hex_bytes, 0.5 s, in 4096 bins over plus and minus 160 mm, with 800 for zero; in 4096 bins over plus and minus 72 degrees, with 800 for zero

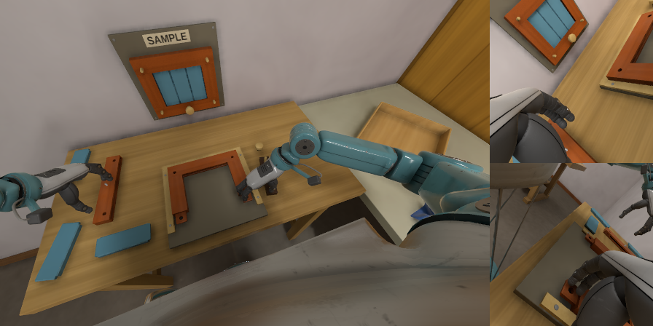R 41 503 236, 0 100 0, -96 0 -27, 71, tips 15 3 124, 21 91 126, 1 87 125. L -397 432 204, 1 100 0, -8 0 -100, 78, tips 15 -1 124, 21 -93 126, 4 -94 125. Base. Camera 1403, 0 82 57, 100 0 0

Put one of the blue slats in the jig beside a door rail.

84C7A364A8048008733548008008008008008008447EF8015458E28837F97FCA1830D8008008008008008008008008008047FF800
